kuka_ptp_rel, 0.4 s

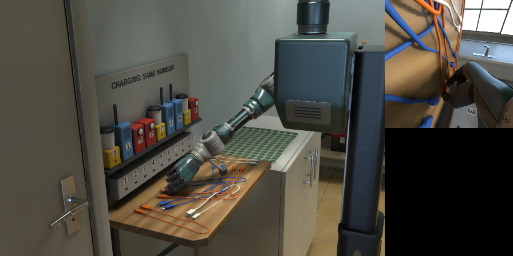R joints 50 50 -93 93 -25 9 13, 521 -65 15, 75 26 -61, -33 94 0, 4, tips 15 33 124, 16 60 125, 7 44 66, -10 41 58, -21 40 53. Torso joints 820. Base. Camera -146 1043 625, 43 -85 -29, -90 -44 -3

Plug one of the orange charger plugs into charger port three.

PTP_REL {A1 6.49, A2 1.55, A3 -5.82, A4 8.76, A5 2.34, A6 -13.05, A7 5.27}
GRIP(0.0)
SET_middle({middle_x 0.1, middle_y 1.1, middle_z -1.8})
SET_ring({ring_x 0.1, ring_y 0.7, ring_z -1.4})
SET_little({little_x -0.1, little_y 0.0, little_z -1.3})
